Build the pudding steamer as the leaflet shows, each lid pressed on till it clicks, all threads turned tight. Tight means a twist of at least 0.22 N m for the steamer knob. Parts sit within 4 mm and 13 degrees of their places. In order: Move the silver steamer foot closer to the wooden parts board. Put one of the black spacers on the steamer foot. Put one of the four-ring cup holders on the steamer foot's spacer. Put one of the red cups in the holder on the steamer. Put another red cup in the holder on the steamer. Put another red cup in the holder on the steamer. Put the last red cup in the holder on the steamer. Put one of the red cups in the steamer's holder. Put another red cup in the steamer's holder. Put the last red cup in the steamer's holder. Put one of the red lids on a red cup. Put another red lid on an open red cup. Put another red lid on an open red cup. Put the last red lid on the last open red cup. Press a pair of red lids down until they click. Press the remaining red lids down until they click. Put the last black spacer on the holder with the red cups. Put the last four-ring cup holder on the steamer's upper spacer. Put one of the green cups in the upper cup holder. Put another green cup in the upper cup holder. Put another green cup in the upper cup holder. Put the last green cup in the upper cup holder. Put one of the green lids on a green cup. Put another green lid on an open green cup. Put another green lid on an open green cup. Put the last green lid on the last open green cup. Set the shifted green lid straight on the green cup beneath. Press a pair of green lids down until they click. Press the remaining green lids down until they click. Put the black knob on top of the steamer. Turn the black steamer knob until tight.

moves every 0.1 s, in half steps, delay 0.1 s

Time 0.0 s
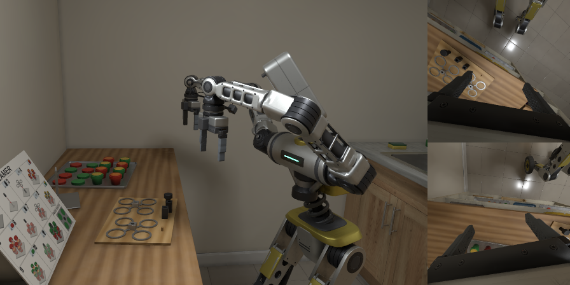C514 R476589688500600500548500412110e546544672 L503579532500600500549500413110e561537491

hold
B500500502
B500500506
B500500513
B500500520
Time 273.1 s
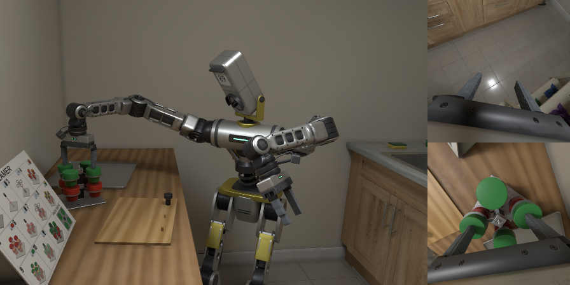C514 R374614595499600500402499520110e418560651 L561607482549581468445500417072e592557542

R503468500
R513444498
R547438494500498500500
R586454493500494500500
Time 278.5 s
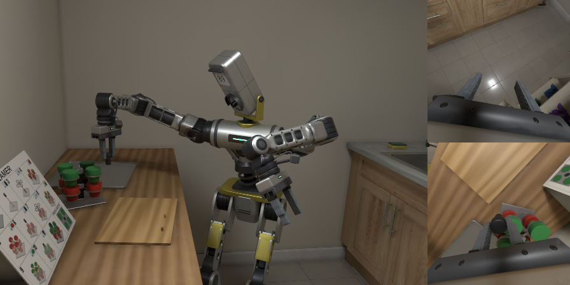C514 R396600593501600500459500409032e419559659 L561607482549581468445500417072e592557542

R391478505500446503500
R401498506500450503500
R435524502500468503500
R470540499500486503500
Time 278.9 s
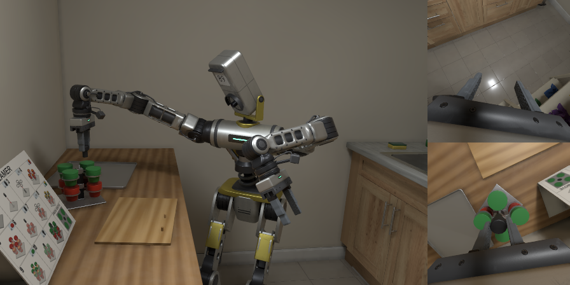C514 R377596595501600500492500400032e419557651 L561607482549581468445500417072e592557542

R492534500
R497516500
R499506499
hold
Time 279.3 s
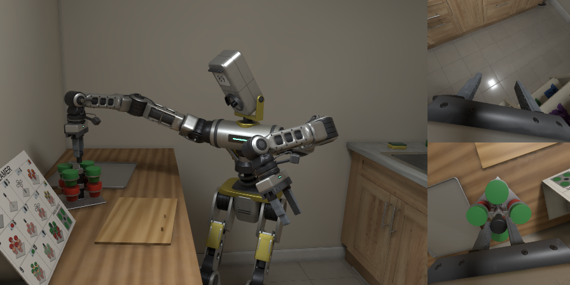C514 R374602595500600500498500400032e419559650 L561607482549581468445500417072e592557542

hold
hold
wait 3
R497504500
R494506503
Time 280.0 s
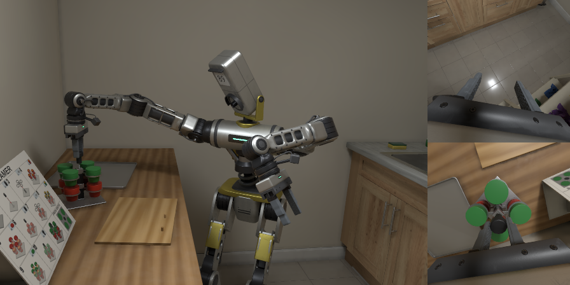C514 R373603595500600500498500400032e419559650 L561607482549581468445500417072e592557542

R494514503
R499520501
R500524500
R500524500
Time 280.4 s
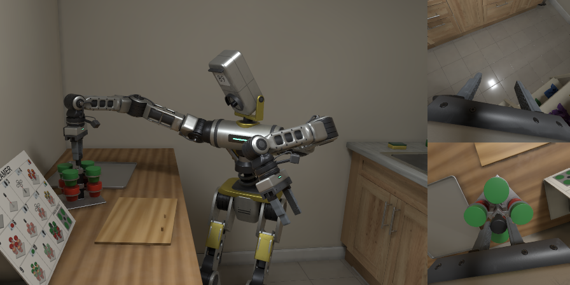C514 R373605595499600500498500400032e418560650 L561607482549581468445500417072e592557542

R500526500
hold
hold
R499516501
